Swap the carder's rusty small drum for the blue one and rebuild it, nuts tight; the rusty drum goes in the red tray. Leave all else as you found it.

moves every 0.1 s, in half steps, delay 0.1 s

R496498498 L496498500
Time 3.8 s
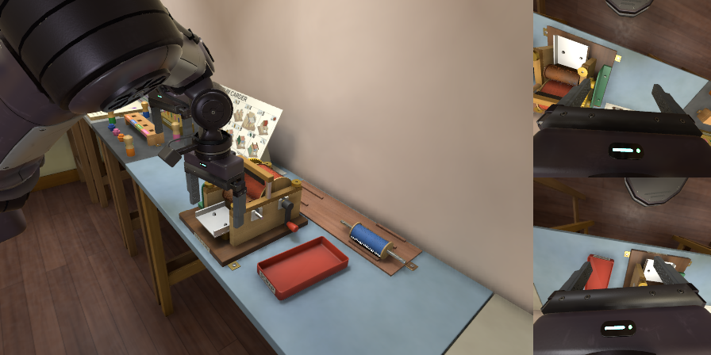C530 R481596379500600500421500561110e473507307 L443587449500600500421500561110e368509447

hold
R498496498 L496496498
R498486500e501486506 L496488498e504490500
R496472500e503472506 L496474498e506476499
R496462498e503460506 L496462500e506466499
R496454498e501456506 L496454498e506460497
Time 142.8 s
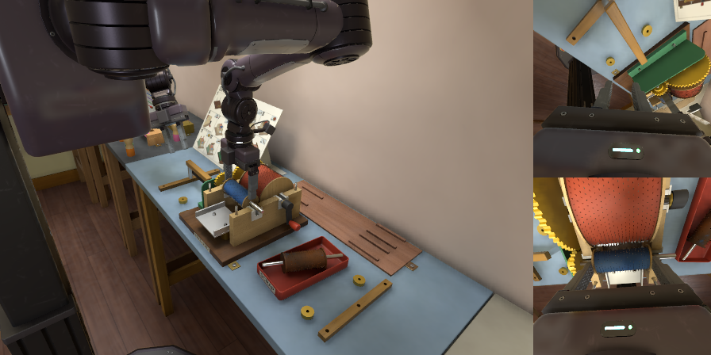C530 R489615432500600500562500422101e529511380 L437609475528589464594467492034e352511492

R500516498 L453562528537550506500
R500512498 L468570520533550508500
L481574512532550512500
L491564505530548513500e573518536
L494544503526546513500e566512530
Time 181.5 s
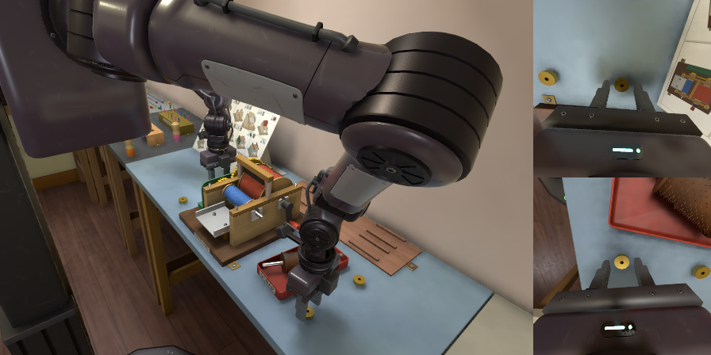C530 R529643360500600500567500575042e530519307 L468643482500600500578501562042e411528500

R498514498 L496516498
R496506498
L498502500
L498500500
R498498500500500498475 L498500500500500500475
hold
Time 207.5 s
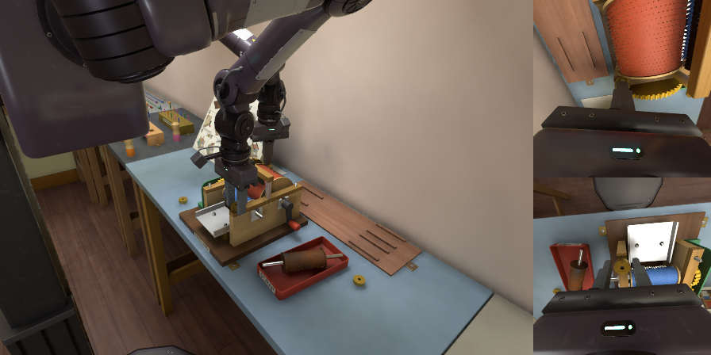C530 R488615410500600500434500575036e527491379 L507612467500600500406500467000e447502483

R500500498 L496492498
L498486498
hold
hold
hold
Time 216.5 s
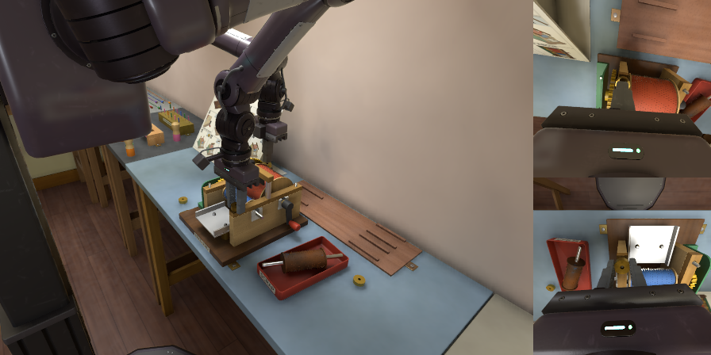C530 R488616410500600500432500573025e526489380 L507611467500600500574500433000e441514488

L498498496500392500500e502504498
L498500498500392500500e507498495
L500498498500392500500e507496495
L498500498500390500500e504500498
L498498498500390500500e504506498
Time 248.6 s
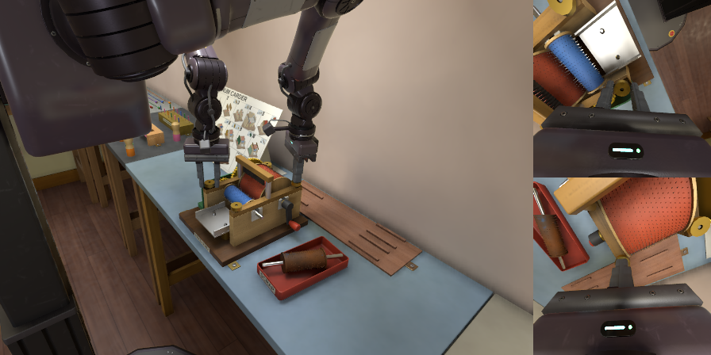C530 R527612441500600500472500596000e526493382 L468615436500600500400500496036e442498486

R498520498
R498522498498510500500 L502502502500492500500
R498522498498548500500 L502502502500456500500
R498522498500588500500 L502500502500418500500
R498522498500606500500 L500500500498400500500
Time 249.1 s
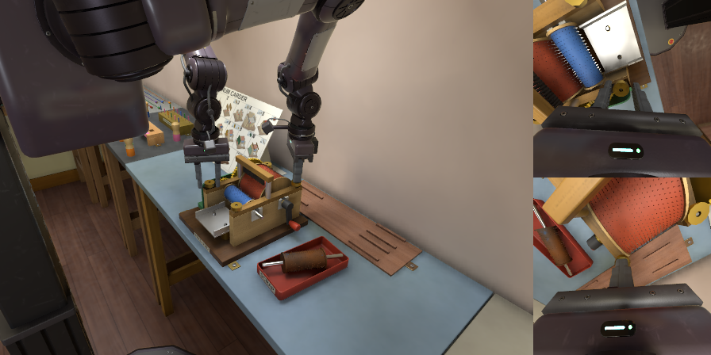C530 R527612441500600500496500600000e526495383 L468615436500600501404500473036e442499487

R500520498500612500500 L500500502500398500500
R500520498500612500500 L500500502500398500500
R500520498500612500500 L500498500500396500500
R500520498500612500500 L500498500500396500500
R500520498500612500500 L500500500500398500500e489520509
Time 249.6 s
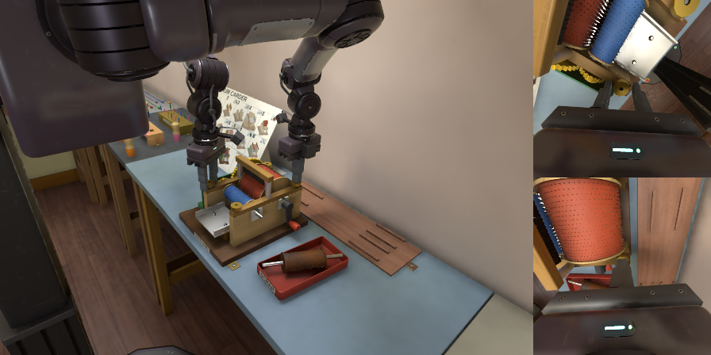C530 R527612441500600500584500554000e530504378 L468615436500600500469500405036e437508491

R500520498500612500500 L500500500500398500500
R500520498500612500500 L500500500500398500500
R500520498500612500500 L500500500500396500500
R500520498500612500500 L500500500500396500500
R500520498500612500500 L500500500500398500500e492518503
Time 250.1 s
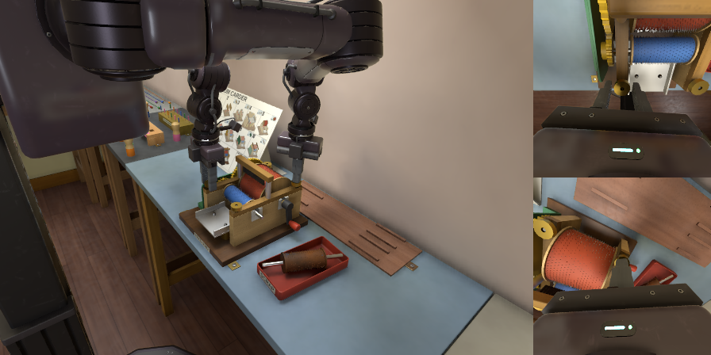C530 R527612441500600500589500454000e532513374 L467615436500600500563500422036e434515493

R500520498500612500500 L500500500500398500500
R500520498500612500500 L500500500500398500500
R500520498500612500500e498530496 L500500500500396500500e500500500
R500520498500612500500e498512498 L500500502500396500500
R500520498500612500500e498514500 L500498502500398500500e496500500
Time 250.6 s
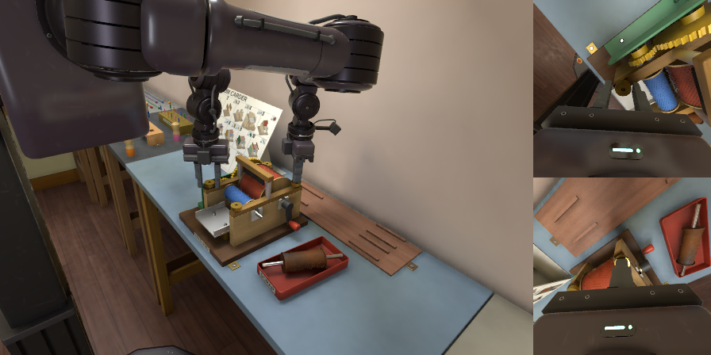C530 R527612441500600500505500400000e532520372 L468615436500600500600500509036e432519494

R500520498500612500500e496512500 L500500500498398500500e502490502
R500520498500612500500e498512498 L502500500500396500500
R500520498500612500500e498510502 L500500500500396502500e498508500
R500520498500612500500e498510502 L498500500500398500500e500498498
R500520498500612500500e498506498 L500500500500398500500
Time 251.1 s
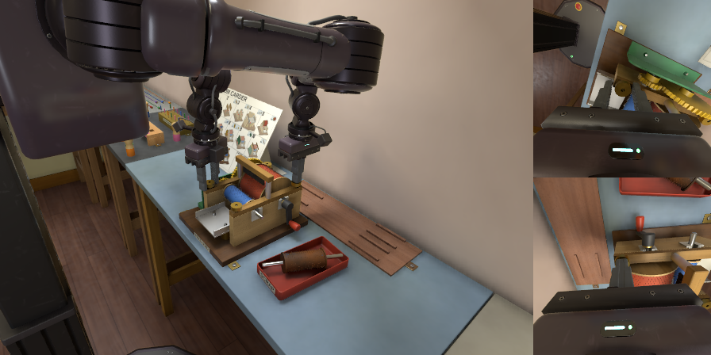C530 R527612441500600500416500445000e532520372 L468616436500600500547500588036e432519494

R500520498500610500500e498512500 L500500500498398500500e492510501
R500520498500610500500e498510498 L500500500500396500500
R500518498500604500500e498516496 L500498500500404500481
R500512498500566500500e498510500 L500500500500440500500
R500504498500526500500e500498500
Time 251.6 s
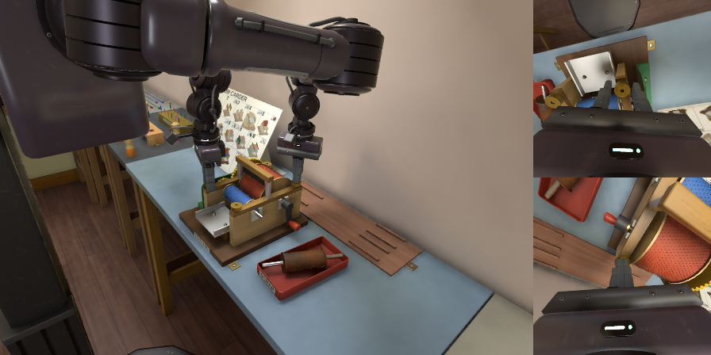C530 R527612441500600500407500538000e532521372 L467615436500600500459500591036e431522494

R500496498
R500488498e500484504
hold
R496494497
hold
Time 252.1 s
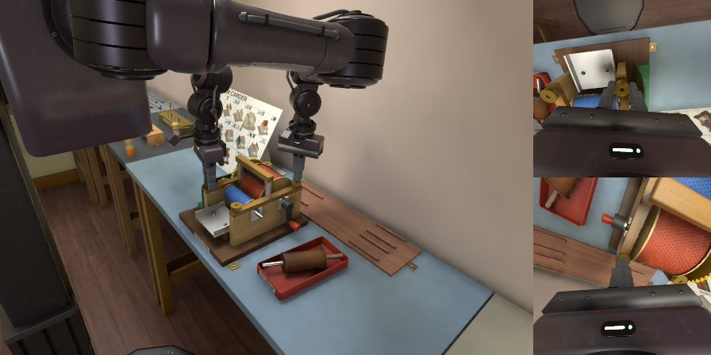C530 R527611441500600500410500543000e533518372 L468616436500600500456500590025e430522494

hold
R498498498500454500500 L496498498500544500500
R498498498500408500500 L496498498500588500500
R496498498500392500500e497476510 L496498498500602500500
R496498498500390500500 L496498498500604500500e510476499
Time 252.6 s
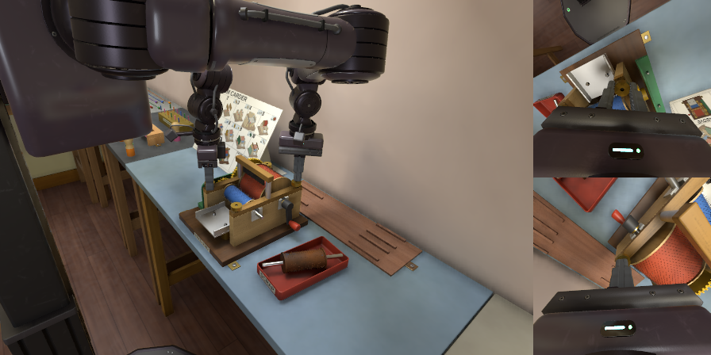C530 R527611441500600500400500500000e533516372 L468616436500600500496500600025e431521494

R498498498500390500500 L496498498500604500500
R498498500502392500500 L496498498500602500500
R498500498500392500500 L496498500500604500500e510476497
R498498498500390500500e492472517 L496498500500604500500
R496498498500390500500 L496498500500604500500
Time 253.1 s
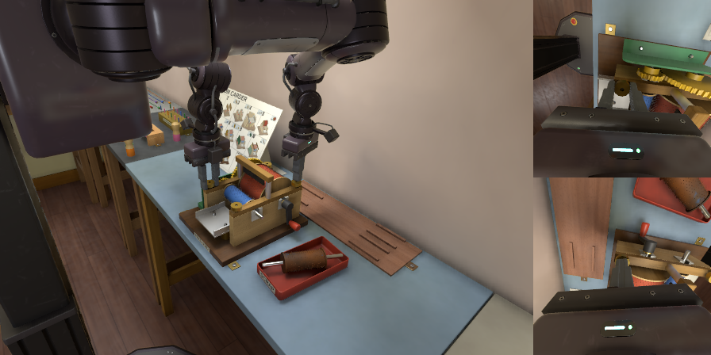C530 R527611441500600500450500413000e532509374 L468616436500600500581500558025e434515493

R498498498502392500500 L496498500500604500500
R498500498502392500500e488472518 L498498500500604500500e513472492
R498498500500392500500 L498498500500602500500
R498498500500390500500e491488513 L498498500500602500500
R498498498500390500500e497500506 L498498500500604500500
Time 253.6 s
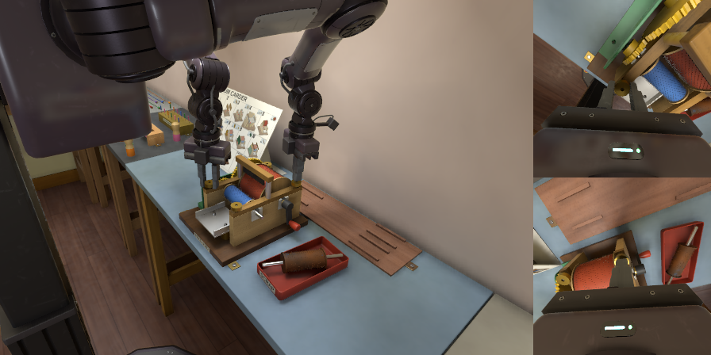C530 R527611441500600500550500414000e529500378 L468616436500600500593500464025e437508491

R498500498500392500500e497502506 L498498500500604500500
R498500498502392500500e498500502 L498496500500602500500
R498498498502392500500e502506498 L498496500500602500500
R500498498500392500500e500508502 L498496500500604500500
R498498498500390500500e498504504 L498496500500604500500e503490496
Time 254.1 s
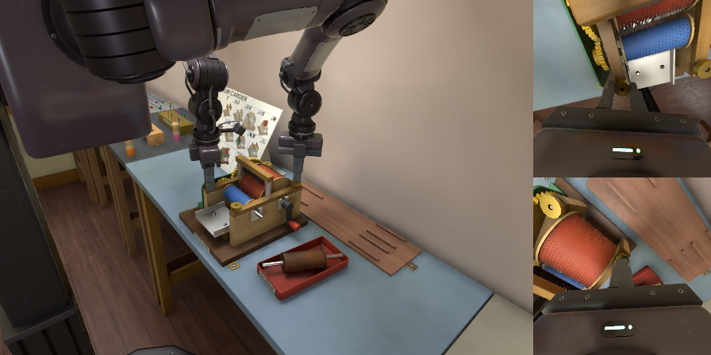C530 R527611441500600500600500499000e529499378 L468616436499600500521500402025e441501488

R498500498500390500500e497500506 L500496498500602498500e496500502
R498498500500392500500e498504504 L500496498500602498500e496504502
R496498500500392500500e498502504 L500496498500604500500
R498500498502390500500e497500506 L500496498500604500500e498500502
R498500496502390500500 L500496498500602500500
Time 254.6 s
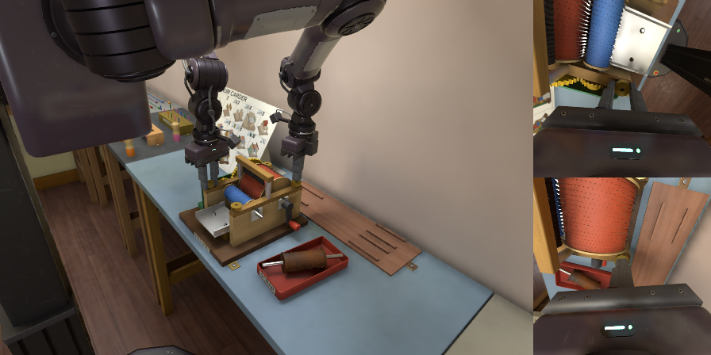C530 R527611441500600500551500586000e529499378 L468616436500600500430500429025e442499486

R498498496500392500500 L498496498500602500500e495506505
R498498498500398500500 L498496498500598500511
R498506498500436500500 L498496498500560500500
R500514498 L498496498500520500500
R500518496500498500500
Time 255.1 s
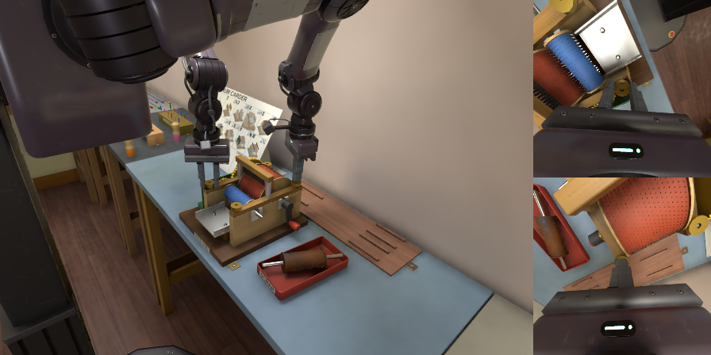C530 R527612441500600500473500596000e526494381 L468616436500600500400500496025e442499487

R500520498 L498498498
hold
R500520496500508500500 L502502502500492500500
R500522496500546500500 L502502502500456500500
R500522496500588500500 L502500500500418500500
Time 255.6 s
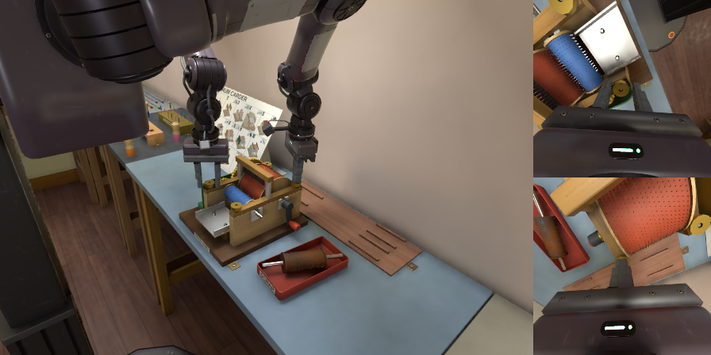C530 R527612441500600500479500598000e526495382 L467616436500600500401500489036e442499487

R500522496500608500500 L500500500500400500500
R500520496500612500500 L500498500500396500500
R498520496500612500500 L500498500500398500500
R498520496500612500500 L500500500500398500500
R498520496500612500500 L500500500500396500500
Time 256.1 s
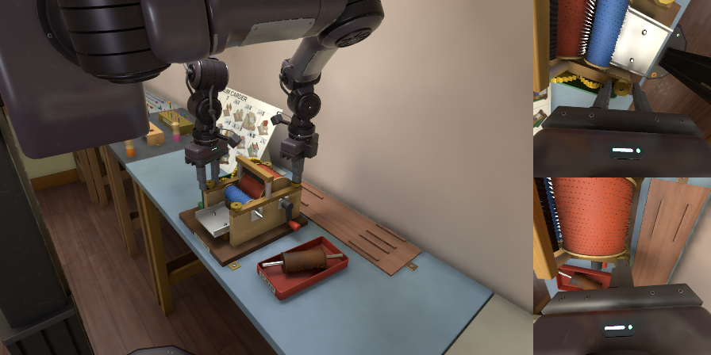C530 R527612441500600500571500570000e530503378 L468616436500600500451500413036e438507490

R498520496500612500500 L500500500500398500500e491518507
R498520498500612500500 L500500500500398500500
R498520498500610500500 L498500500500396500500
R498520498500612500500 L500500500500396500500
R498520498500612500500 L500500502500398500500
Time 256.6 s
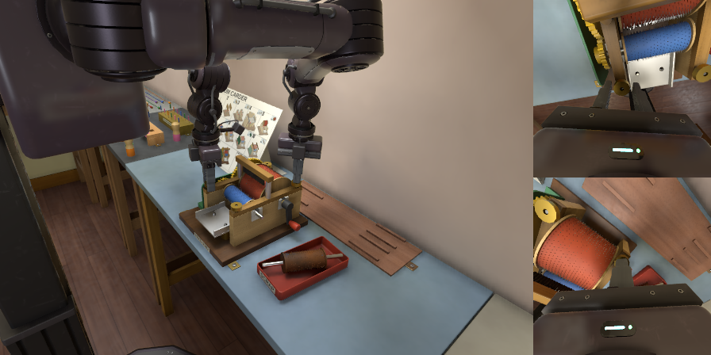C530 R527612441500600500597500474000e532512374 L467616436500600500546500411036e435513493

R498520498500610500500 L498500502500398500500
R498520498500612500500 L500498500500398500500e490520503
R498520498500612500500 L500498500500398500500
R498520498500612500500e496520498 L500500500500396500500e502498500
R500520498500612500500e496512502 L500500500500396500500e504492500
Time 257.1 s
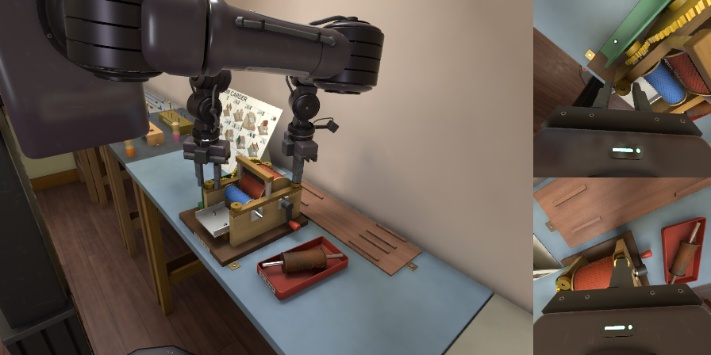C530 R527612441500600500526500403000e532520372 L467616436500600500599500489036e431520494

R500520498500612500500e496510502 L500500500500398500500e500498502
R500520498500612500500e498512500 L498500500500398500500e500496500
R500520498500610500500e497512504 L500500502500398500500
R500520498500612500500e496512502 L502500500500396500500e498506502
R500520498500612500500e498508502 L500500500500396500500e504494498
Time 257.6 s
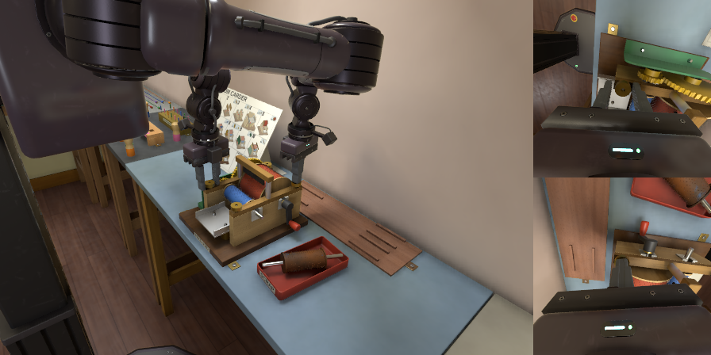C530 R527613441500600500430500429000e532520372 L467616436500600500564500577036e431519494

R500520498500612500500e498510498 L500500500500398500500
R500520498500612500500e497510504 L500500500498398500500
R500520498500612500500e496514502 L500500500498398500500
R500518498500604500500e498508500 L500500502500404500481
R500512498500566500500e498500504 L500500500500440500500
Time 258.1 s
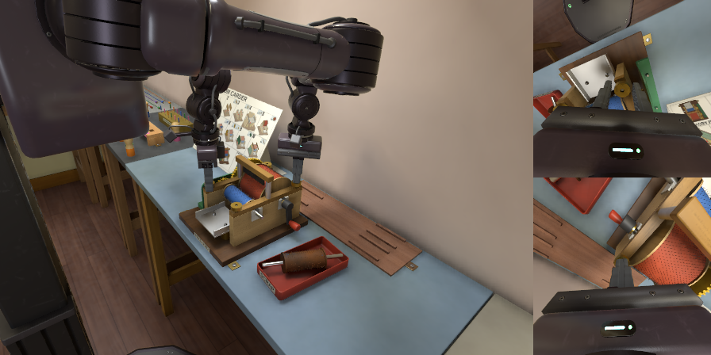C530 R527613441500600500403500525000e532521372 L467616436500600500472500596036e430522494

R500504498
R500496498 L500498500500498500500
R500488498e502486498
Re500486504
R498494496
